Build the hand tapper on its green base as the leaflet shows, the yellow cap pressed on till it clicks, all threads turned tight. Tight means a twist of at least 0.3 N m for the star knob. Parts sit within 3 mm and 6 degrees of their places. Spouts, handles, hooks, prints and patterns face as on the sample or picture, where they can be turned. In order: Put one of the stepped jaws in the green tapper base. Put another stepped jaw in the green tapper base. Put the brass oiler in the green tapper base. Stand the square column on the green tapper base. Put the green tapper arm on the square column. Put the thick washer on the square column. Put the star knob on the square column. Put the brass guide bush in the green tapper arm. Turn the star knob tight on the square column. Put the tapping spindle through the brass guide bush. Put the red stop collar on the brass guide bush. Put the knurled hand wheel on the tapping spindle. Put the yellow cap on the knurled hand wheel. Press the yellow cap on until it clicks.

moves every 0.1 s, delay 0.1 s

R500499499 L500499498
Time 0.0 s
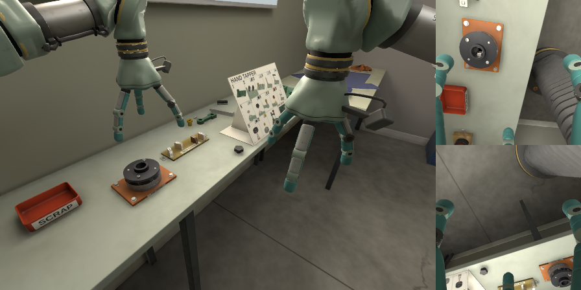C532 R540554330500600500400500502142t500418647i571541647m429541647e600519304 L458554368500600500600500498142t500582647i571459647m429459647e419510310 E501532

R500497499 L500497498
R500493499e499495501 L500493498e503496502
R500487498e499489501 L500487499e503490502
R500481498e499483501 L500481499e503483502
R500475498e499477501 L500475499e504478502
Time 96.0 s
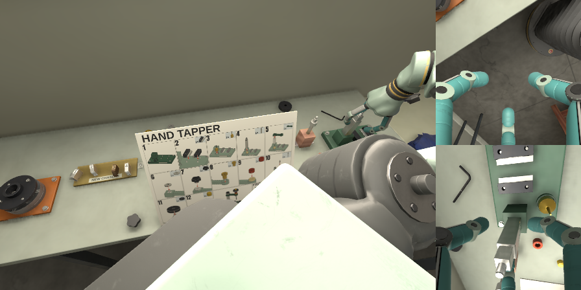C554 R622627373494598520459516410058t500463647i532518647m468519646e626571291 L389583253500600500598500519059t500537646i532482647m467481647e371524185 E458554

R482451499e503481504
R462460500500498499500
R446475500499496498500
R434490500498494498500
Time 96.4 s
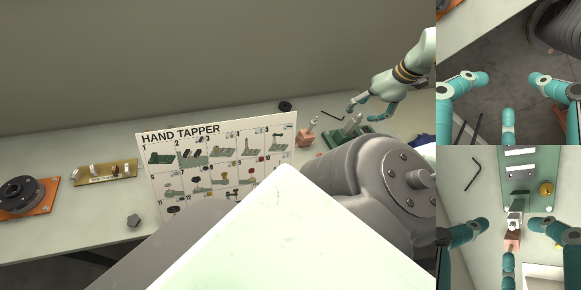C554 R612614374495598520460516410058t500463647i532518647m468519646e626566293 L388583253500600500598500519059t500537646i532482647m467481647e371524185 E458554

R430497500498494498500e493499528
R429501500498493499500e491500532
R429504501498493499500e489500536
R430506500498493499500e486498540
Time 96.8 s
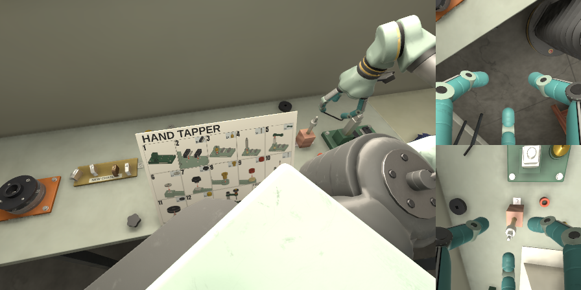C554 R588614374496598517468515406058t500463647i532518647m468519646e624565302 L389583253500600500598500519059t500537646i532482647m467481647e371524185 E458554

R430509500498493499500e483496544
R430511500498493499500e480493547
R431514500498493499500e476490550
R431515500498493499500e470486554
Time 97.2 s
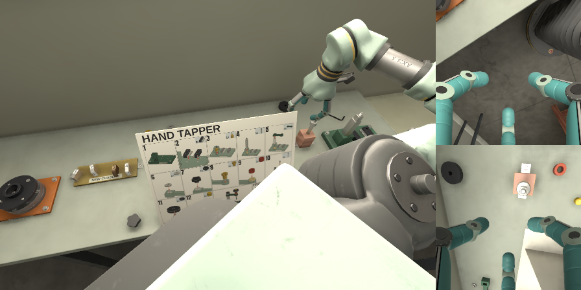C554 R565618374497599514476513404057t500463647i532518647m468519646e618563318 L389583253500600500598500519059t500537646i532482647m467481647e371524185 E458554

R432516501498493499500e466477556
R432516501498493499500e460467560
R432517500498493499500
R431518499498493499500
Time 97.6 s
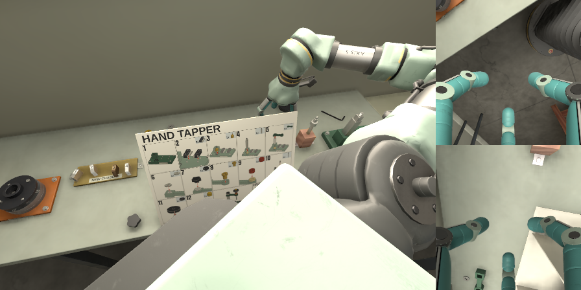C554 R542624375498599511484511402057t500463647i532518647m468519646e605554337 L389583253500600500598500519059t500537646i532482647m467481647e371524184 E458554

R431518499498493499500
R432517500498493500500
R432517500498493500500
R432517500498494500500
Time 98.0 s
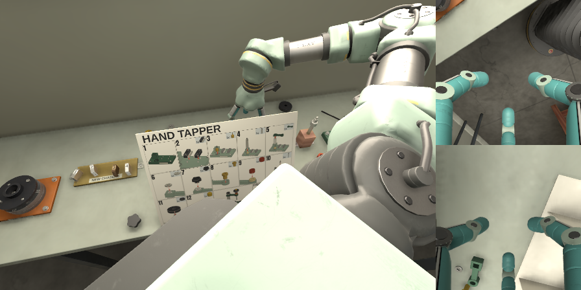C554 R519630375498600508492508401057t500463647i532518647m468519646e585547353 L389583253500600500598500519059t500537646i532482647m467481647e372524184 E458554

R431517500498493499500
R431518500498493499500
R432518500498493499500
R432518500498493500500
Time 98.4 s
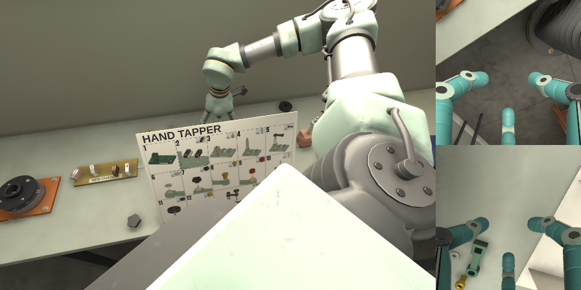C554 R496637376499600506500506400057t500463647i532518647m468519646e560548363 L389583253500600500598500519059t500537646i532482647m467481647e372524184 E458554

R432517500498493500500
R432517500498493500500e426513505
R434518500498493500500
R443518501498493500500
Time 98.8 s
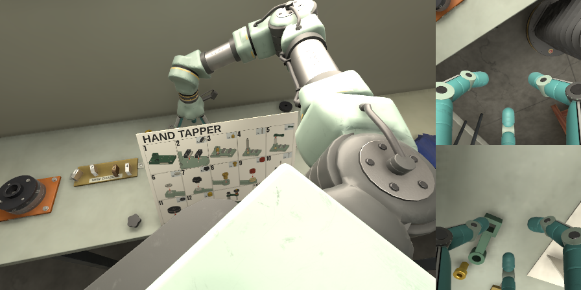C554 R474643376500600503508503400057t500463647i532518647m468519646e536552366 L389583253500600500598500519059t500537646i532482647m467481647e372524184 E458554

R454518500498493500500
R470517500499495500500
R483514500499496500500
R493508500
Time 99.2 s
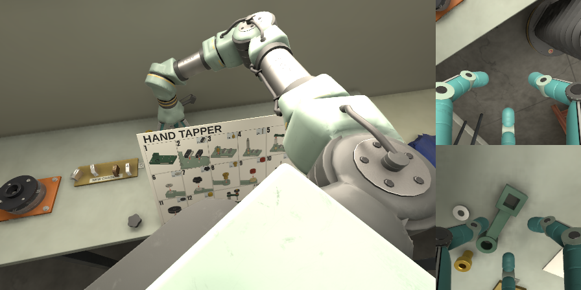C554 R461650376500600501515501401057t500463647i532518647m468519646e523558364 L389583253501600500598499519059t500537646i532482647m467481647e373524184 E458554

hold
hold
hold
hold
hold
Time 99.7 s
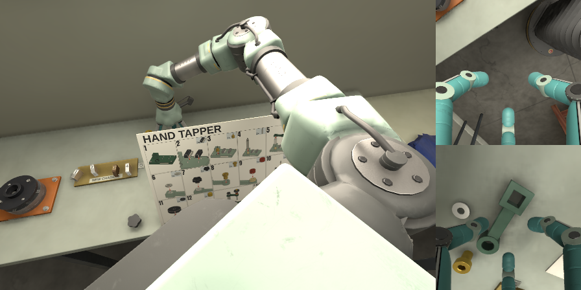C554 R460651376500600500516500401057t500463647i532518647m468519646e521559364 L389583253500600500598499519059t500537646i532482647m467481647e372524184 E458554

R502499500
R503499500
hold
hold
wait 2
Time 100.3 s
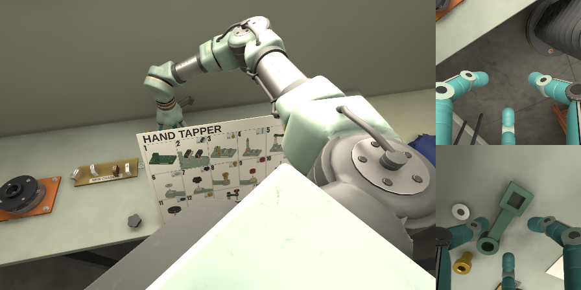C554 R460651376500600500516500401057t500463647i532518647m468519646e522559364 L389583253500600500598499519059t500537646i532482647m467481647e372524184 E458554

R499509499
R498519499
R498524499
R499520499500499501500
hold
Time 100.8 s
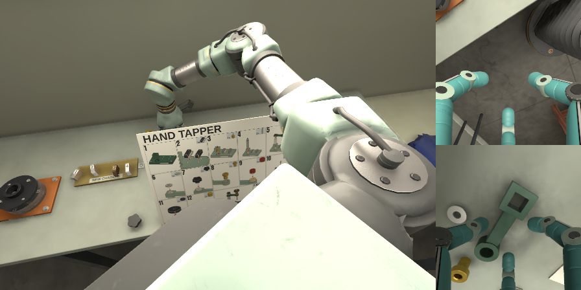C554 R459657376500600500516500401057t500463647i532518647m468519646e519563363 L389583253500600500598499519059t500537646i532482647m467481647e372524184 E458554

R501504499
hold
Rt500505500i496497500m503498500
Ri495497500m504498500
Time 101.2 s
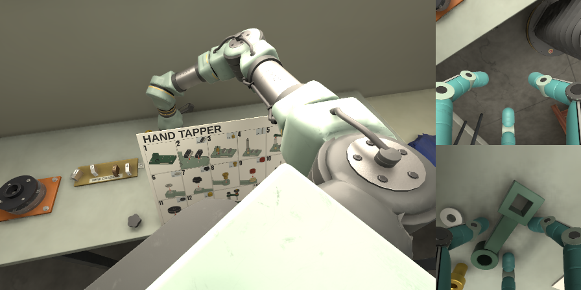C554 R459659376500600500516500401056t500464647i531518647m469518646e519564363 L389583253500600500598500519059t500537646i532482647m467481647e372524184 E458554

Rt500506500m504498500
Rt500506500i495497500m504498500
Rt500505500i495497500m504498500
Rt500506500i495497500m504497500
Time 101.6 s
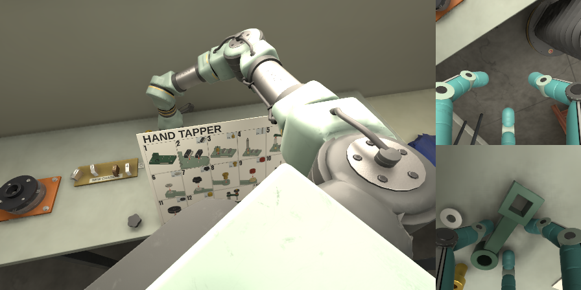C554 R459659376500600500516500401044t500471647i526515647m473516646e519564363 L389583253500600500598499519059t500537646i532482647m467481647e372524184 E458554

Rt500500499i495497500m504497500
Rt500499500i495497500m504497501
Ri495497500m504498500
Ri495497500m504498500
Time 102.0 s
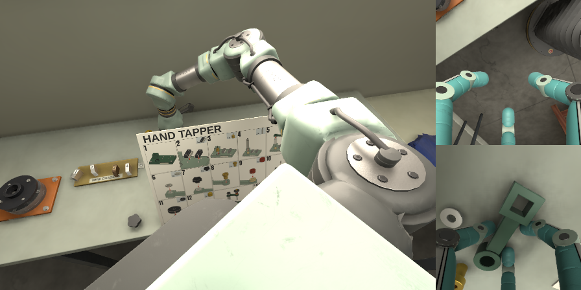C554 R459659376500600500516500401036t500472647i521512647m478513647e519564363 L389583253500600500598499519059t500537646i532482647m467481647e372524184 E458554

Ri495497500m505497500
Ri495497500m505497500
Ri495497500m505497500
Ri495497500m505497500
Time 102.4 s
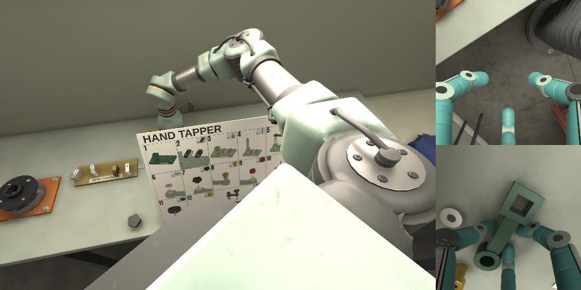C554 R459659376500600500516500401028t500472647i515509647m483510647e519564363 L389583253500600500598499519059t500537646i532482647m467481647e372524184 E458554

Ri495497500m505497500
Ri495497500m505497500
Ri495497500m505497500
Ri495497500m505497500
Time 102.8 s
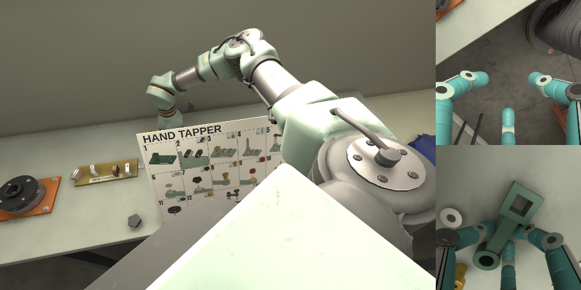C554 R459659376500600500516500401020t500471647i510506647m488507647e520564363 L389583253500600500598499519059t500537646i532482647m467481647e372524184 E458554

Ri494497499m506497499
Ri499499499m506497499
Rt500502499i498499499
Rt500510497i491494494m508494495
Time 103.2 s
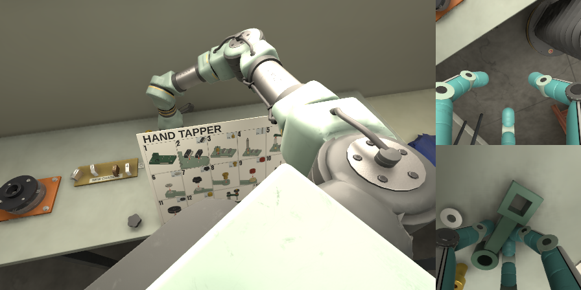C554 R459659376500600500516500401015t500471647i508505647m493505647e520564363 L389583253500600500598499519059t500537646i532482647m467481647e372524184 E458554

Rt500517493i481489487m516489488
Rt500522491i476486481m522486482
hold
Rm522487482
hold
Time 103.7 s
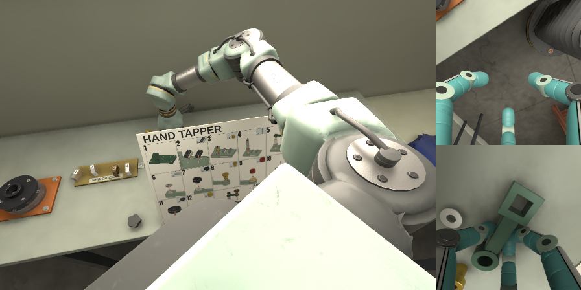C554 R459659376500600500516500401010t500474646i505504646m495504646e520564363 L389583253500600500598499519059t500537646i532482647m467481647e372524184 E458554

hold
R503491500
R506484500500502500500
R515476500500508500500
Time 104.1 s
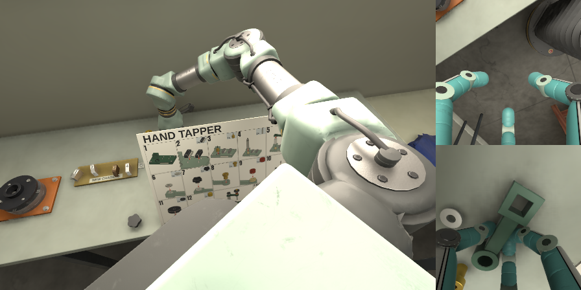C554 R460658376500600500516500401010t500474646i505504646m495504646e521563363 L389583253500600500598499519059t500537646i532482647m467481647e372524184 E458554

R526473500500515500500
R537474500500521500500
R542477501500523500500
R544480501500524500500
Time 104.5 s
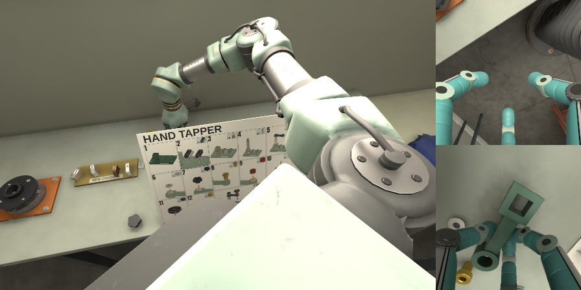C554 R468650377500600500499500400010t500474646i505504646m495504646e532557365 L389583253501600500598499519059t500537646i532482647m467481647e372524184 E458554

R544482502499524500500
R545483502499524500500
R545483502499524500500
R545483501500523500500
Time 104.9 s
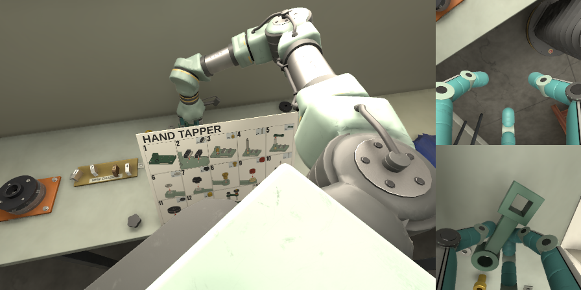C554 R482645378499600500472500404010t500474646i505504646m495504646e547554365 L389583253500600500598499519059t500537646i532482647m467481647e372524184 E458554

R544482501500523500500
R544482501500524500500e540489493
R544483501500524500500
R544483501500524499500
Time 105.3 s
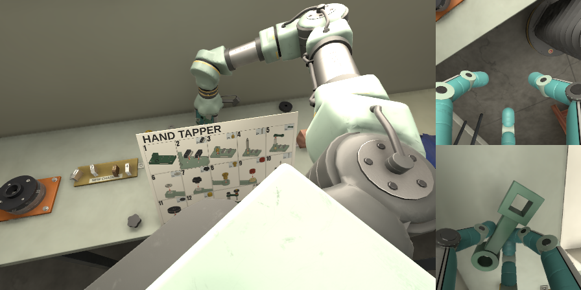C554 R497639378499600500447500415010t500474646i505504646m495504646e562551363 L389583253500600500598500519059t500537646i532482647m467481647e372524184 E458554

R544483501500523499500
R544483501500523499500
R544483501500524500500
R545483501500524500500
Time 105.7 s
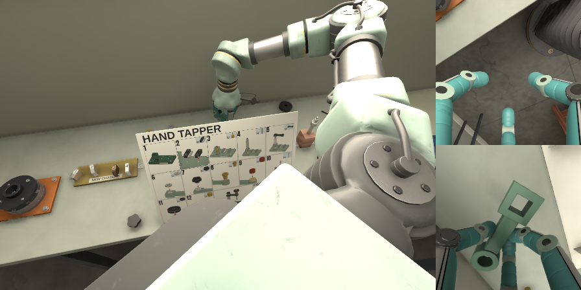C554 R512634379500600500426500433010t500474646i505504646m495504646e577549358 L389583253500600500598500519059t500537646i532482647m467481647e372524184 E458554

R544482501500524500500
R544482501500523500500
R544483501499523500500
R544483501499523500500
